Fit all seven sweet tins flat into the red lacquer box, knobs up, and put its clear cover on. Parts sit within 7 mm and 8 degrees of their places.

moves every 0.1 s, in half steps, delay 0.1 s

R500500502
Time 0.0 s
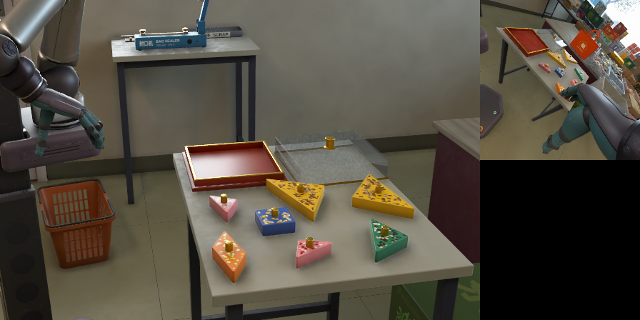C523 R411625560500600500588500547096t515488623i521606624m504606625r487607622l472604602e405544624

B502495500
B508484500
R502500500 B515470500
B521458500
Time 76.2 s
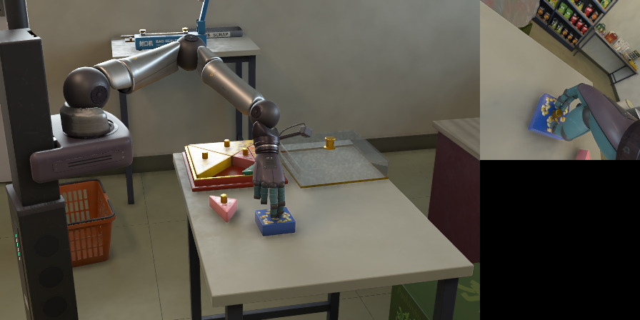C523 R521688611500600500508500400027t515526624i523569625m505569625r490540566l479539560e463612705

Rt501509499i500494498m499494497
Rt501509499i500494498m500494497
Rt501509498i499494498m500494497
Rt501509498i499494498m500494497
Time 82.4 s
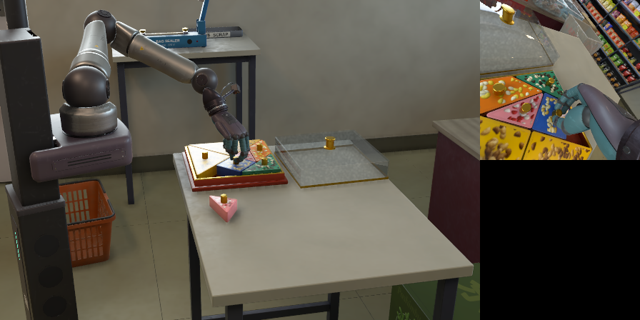C523 R495684686498600501573503431009t516537624i522562623m504560621r490540566l479539560e397599727

Rt499495500
Rt500495499m501503499
Rt499494500i499503500m501503500
Rt498492500i500503500m500504500
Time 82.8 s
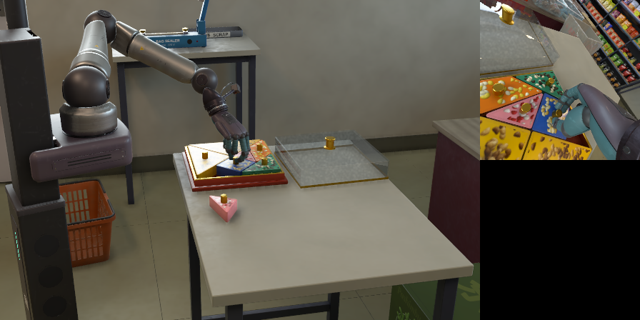C523 R495684686498600501573503431016t515532624i521565623m505563621r490540566l479539560e397598727

Ri500506501m499506502
Rt498496500
Ri500502501m499502502
hold
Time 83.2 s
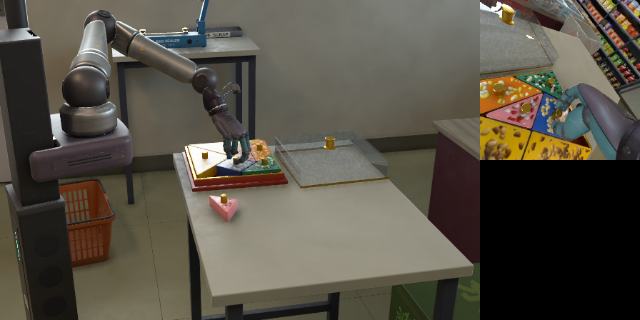C523 R495684686498600501573503431029t513525624i521570624m505569622r490540566l479539560e397598727

Ri500500501m500500501
Rm500501501
Rm500501501
Rm500501501
R500498496500502500500t503499501i503501500m502503502
R500488496500510500500t503504500i502498500m502501501r500500499l500500499
R497474494500518500500t502499501i502499500m502499501r500499500l500499500
R496454484500530500500t501499500r500500501l500499500e492518503
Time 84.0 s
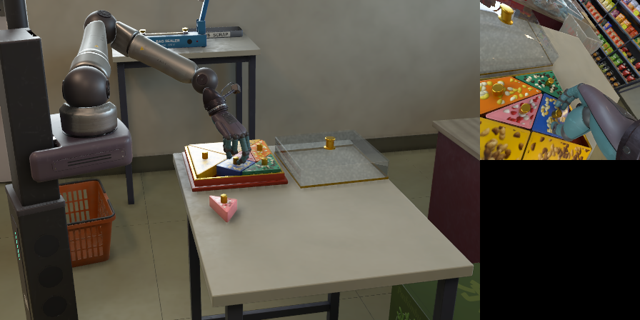C523 R495684686497600501571503430032t514525624i523571625m506572625r490540566l479539560e397599727

R495442468498538500500m500499500r500500501l500500501e496520504
R495446446498544500500
R491460429498546500500
R490478415500546500500
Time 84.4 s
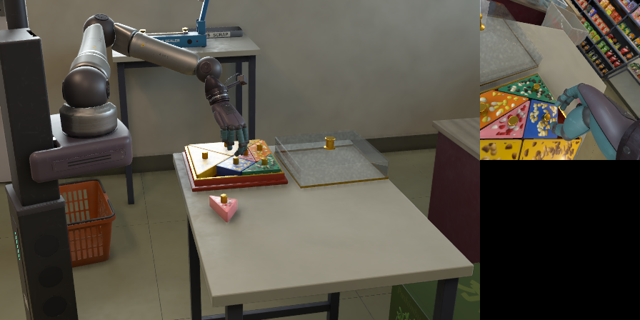C523 R495675682498600501555502417031t515524624i524570625m506570625r490540566l479539560e396602728

R489492407500546500500
R489504405498546500500
R487512405498546500500e564528502
R487518405498546500500
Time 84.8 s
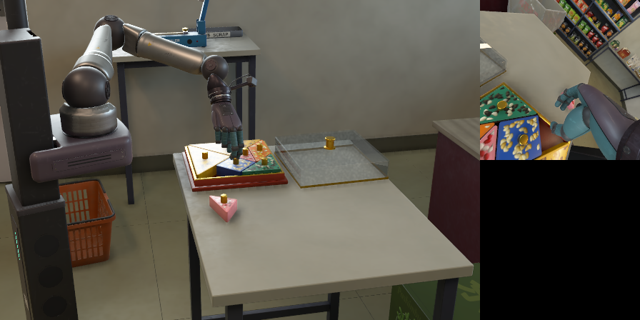C523 R493673666498600501530502404031t515524624i524570625m506570625r490540566l479539560e405603728

R487522405500546500500
R489524405500546500500
R489524407498546498500
R489522409498546498500e587532481
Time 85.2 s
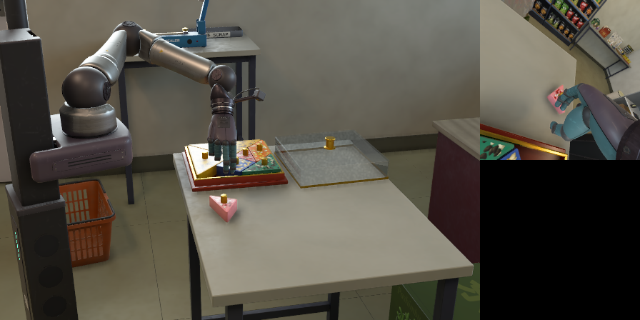C523 R491677650499600501501501400031t515524624i524570625m506570625r490540566l479539560e418607728

R490520415498546498500
R491518427500544500500
R492514440500540500500
R494510460500530500500
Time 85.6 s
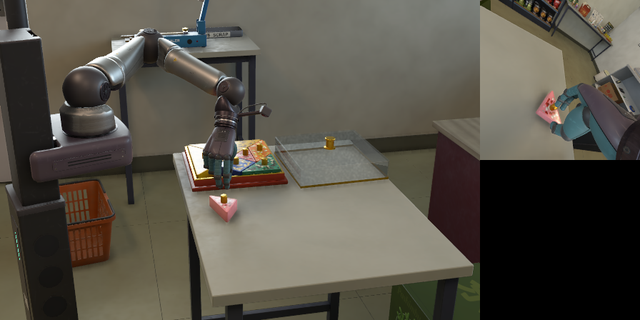C523 R490681635500600500474500404031t515524624i524570625m506570625r490540566l479539560e433612724

R496506476500518500500
hold
hold
hold
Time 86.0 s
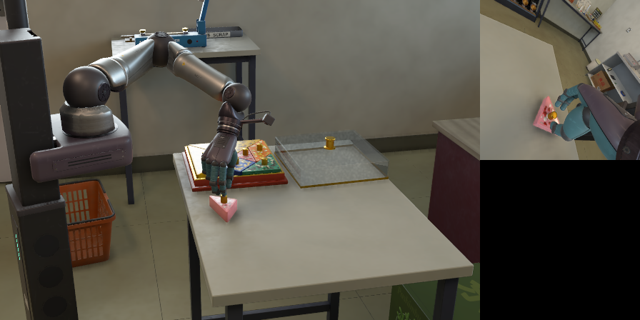C523 R489682630500600500460500408031t515524624i524570625m506570625r490540566l479539560e440614721

R500512498
R500524498500500498500
R500530498
R500528498e502522500
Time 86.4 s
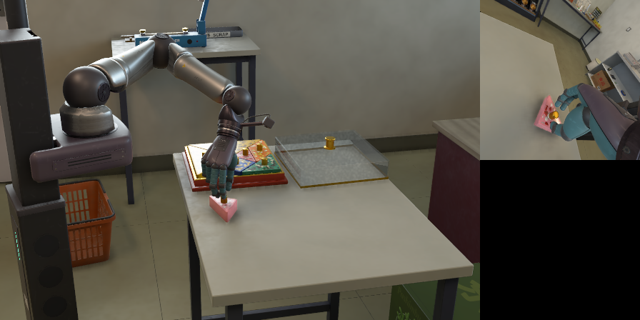C523 R489685630500600500460500408031t515524624i524570625m506570625r490540566l479539560e440614721

hold
R498508498
R498502498500500500500
hold
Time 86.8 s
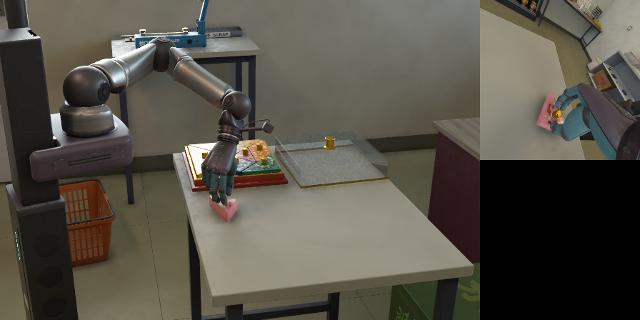C523 R489688630500600500460500408031t515524624i524570625m506570625r490540566l479539560e441617721

hold
Rt501507500i498497500m498497500
Rt500508500i499494499m498494498
R500498498t500509500i499494499
Rt501509499i500494499m499494498
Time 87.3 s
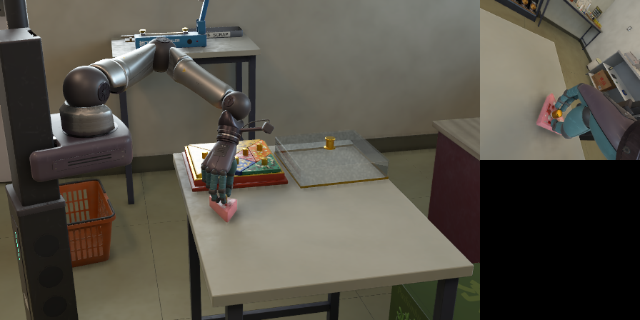C523 R489688630500600500460500408021t515530624i522566625m505566624r490540566l479539560e440617721

Rt501510498i499494498m500494497
Rt502510498i499494498m500494497
Rt501511497i499494498m500494497
Rt501512497i500494498m500494497
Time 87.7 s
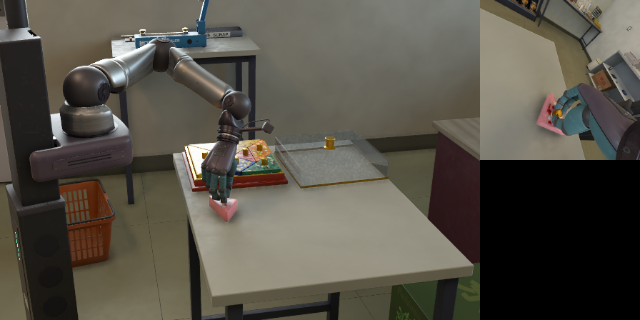C523 R489688630500600500460500408010t516536624i522562624m504561621r490540566l479539560e440617721

Rt500512497
Rt499512496
Rt499513496
hold
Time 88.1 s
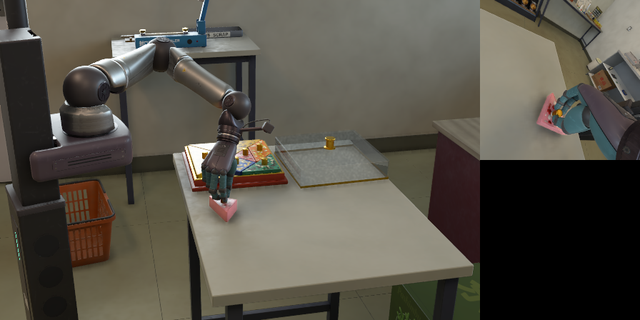C523 R489688630500600500460500408009t516537624i523562624m504560621r490540566l479539560e440617721

hold
R498490502500492500500
R497480510500482500500
R494472523500470500500
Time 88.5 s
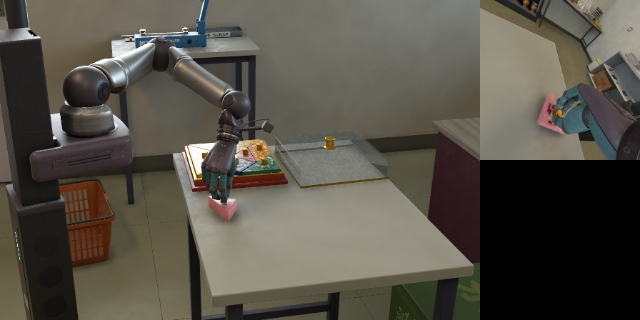C523 R489687630500600500462500407009t515537624i523562624m504561621r490540566l479539560e440617722

R491472535500464500500
R490472545500458502500
R491474551500456502500
R491474553500456500500e417474518
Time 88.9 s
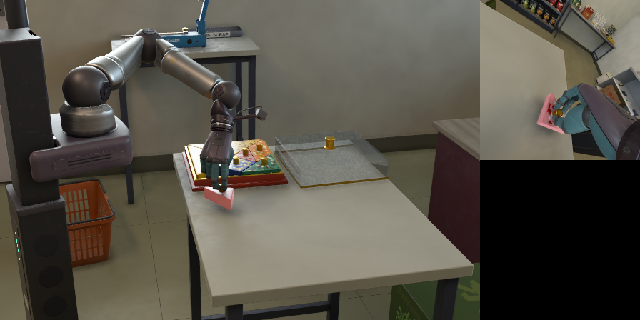C523 R488682637500600500484500401009t515537624i523562624m504561621r490540566l479539560e430612725

R491476553502456500500e419476514
R491476555502458500500e419472510
R491478555502456500500
R491480555500456500500
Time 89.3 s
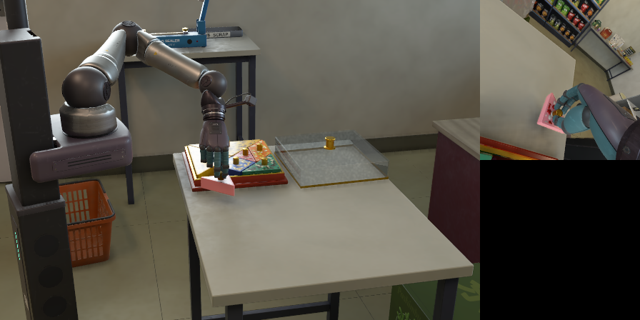C523 R486678647500600501511501401009t515537624i523562624m504561621r490540566l479539560e416607728

R491484553500456500500
R491488553502458500500
R491492553502458500500
R491496553502456500500
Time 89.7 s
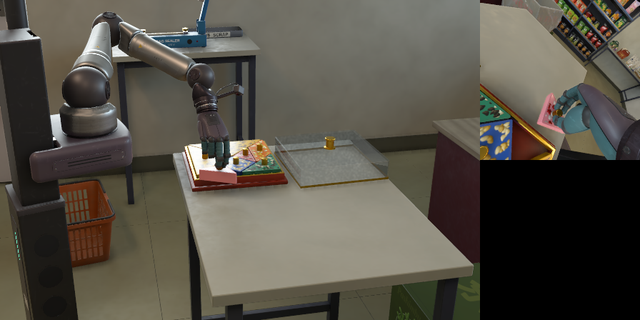C523 R485675657499600501537501407009t515537624i523562624m504561621r490540566l479539560e402600728

R491500555502456500500e443468488
R491500553502456500500
R491502549502458500500
R492502541502458500500
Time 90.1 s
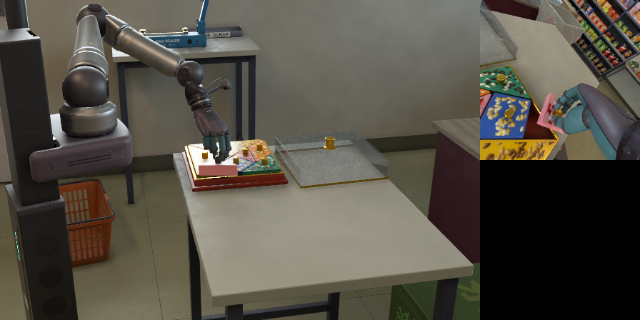C523 R483675667499600501560502420009t515537624i523562624m504561621r490540566l479539560e392594725

R493502531502462500500
R496500518500472500500
R499498510500482500500
R500498504
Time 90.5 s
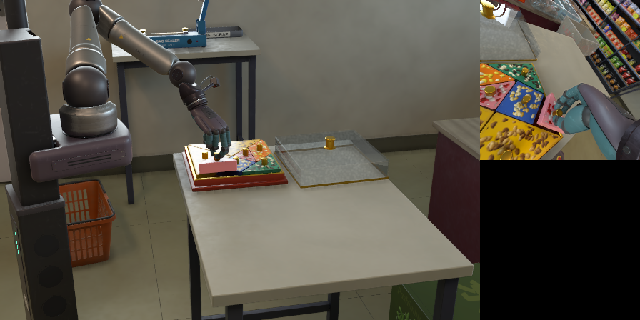C523 R482675673498600502576502435009t515537624i523562624m504561621r490540566l479539560e388585721

hold
hold
hold
R498502498502506502500
R500506498502510502500
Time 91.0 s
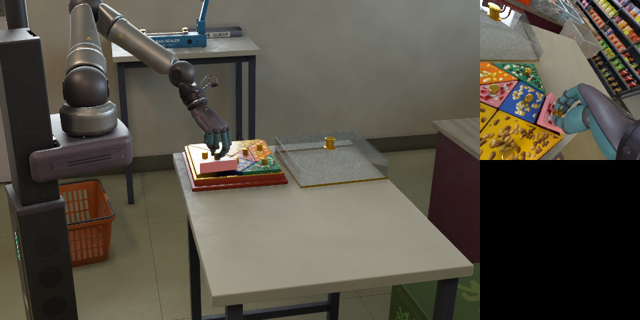C523 R482675673498600502577502437009t515537624i523562624m504561621r490540566l479539560e389583721

R500510498502508502500
R500512498
R500512498
R500512498
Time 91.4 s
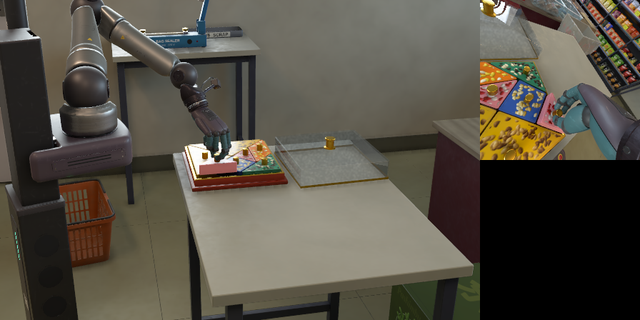C523 R482677673497600503575504433009t515537624i523562624m504561621r490540566l479539560e389585722

R500512498
R500512498e503512506
R500512498
R500512498
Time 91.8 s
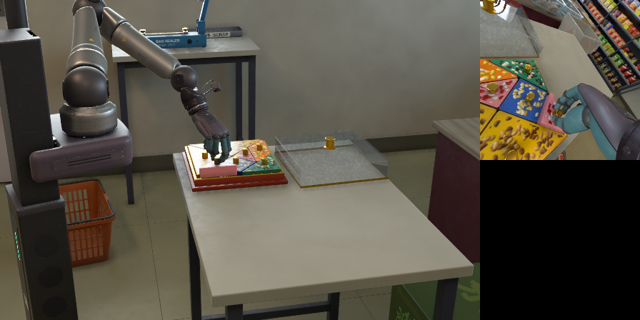C523 R482680673497600503574504433009t515537624i523562624m504561621r490540566l479539560e391586722

R500512496
R500514496
R500514498
R500512498
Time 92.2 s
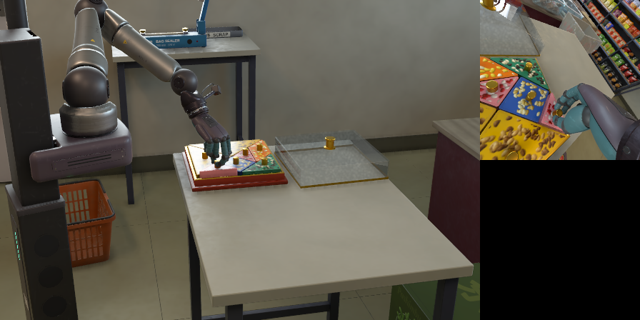C523 R482682673497600503575504433009t515537624i523562624m504561621r490540566l479539560e392587723

R500512498
R498512496
hold
hold
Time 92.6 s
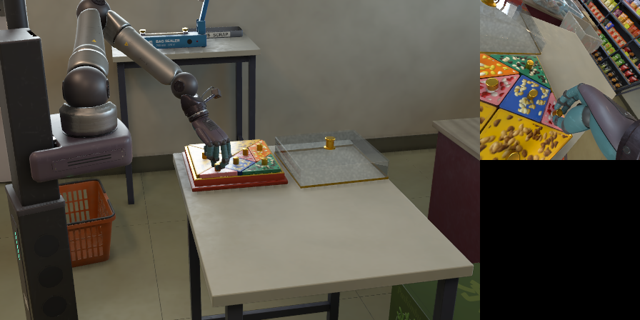C523 R482685673497600503575504433009t515537624i523562624m504561621r490540566l479539560e393588723

hold
Rt498495500i500503500m500503500
R500500498t499495500i499503500
Rt500496499m501503499
Rt500495499i499503499m501503499
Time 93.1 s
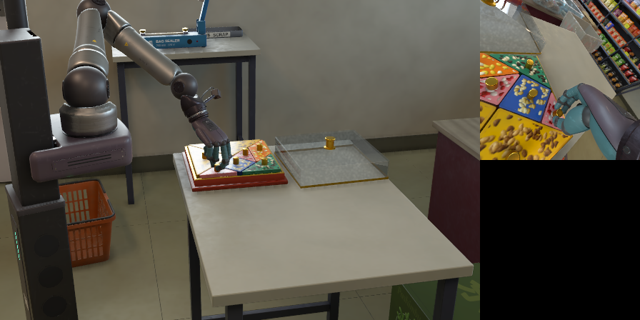C523 R482685673497600503575504433014t514534624i522564624m504563621r490540566l479539560e393588723

Rt498493500i500503500m500504500
Rt497491500i500506501m500506502
Rt498494501i500504501
Rt499497500m500502501
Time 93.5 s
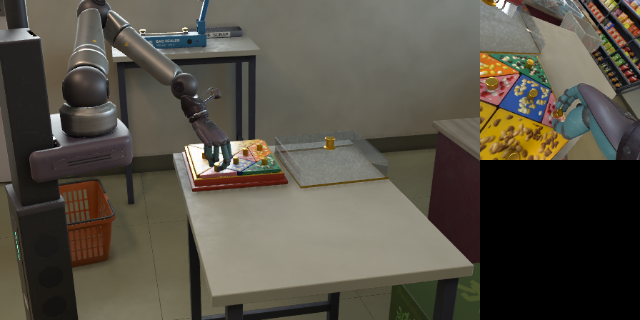C523 R482685673497600503575504433025t513527624i522568624m504567621r490540566l479539560e394588723

Ri499501501m500500501
hold
Rm500500501
Rm500501501
Rm500501501
R500498498t503492501i503507500m502508502
R500486498t503491500
R500474498500496500500m502507501
